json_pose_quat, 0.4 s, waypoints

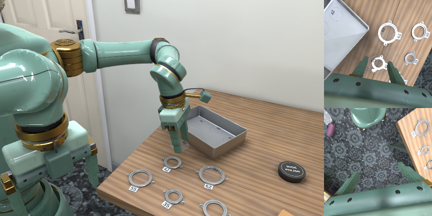R 502 -46 171, 0 0 -100, 15 99 0, 110. L 505 316 77, 20 6 -98, 28 -96 0, 54. Camera 828 -180 510, -55 69 -48, 78 62 0
{"right": {"position": [0.502, -0.046, 0.171], "rotation": [0.002, -0.077, -0.997, 0.000], "gripper": 0.110}, "left": {"position": [0.505, 0.316, 0.077], "rotation": [0.017, -0.985, -0.141, -0.103], "gripper": 0.054}}

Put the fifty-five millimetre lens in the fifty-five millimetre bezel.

{"left": {"position": [0.471, 0.225, 0.047], "rotation": [0.014, -0.985, -0.140, -0.100], "gripper": 0.051}}
